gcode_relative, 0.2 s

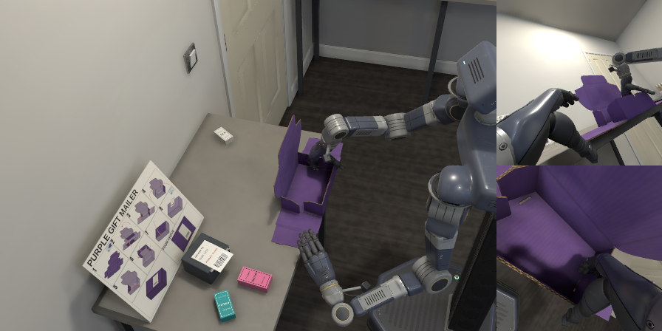R 492 -88 903, -35 -16 -92, 93 0 -36, 86, tips 14 -10 124, 20 89 125, 6 93 125, -14 88 122, -28 91 108. L 442 263 912, 56 -76 -32, -32 15 -93, 96, tips 15 12 123, 21 -106 124, 4 -106 125, -12 -107 122, -28 -104 103. Base. Camera 172 1191 2377, 30 -60 -74, -93 -35 -9

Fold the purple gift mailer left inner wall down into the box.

T1 G91 G1 X0.0 Y0.0 Z0.0 A0.0 B0.0 C0.0 S85.1
T2 G91 G1 X-6.8 Y10.7 Z-14.0 A-0.7 B-9.8 C6.9 S96.0
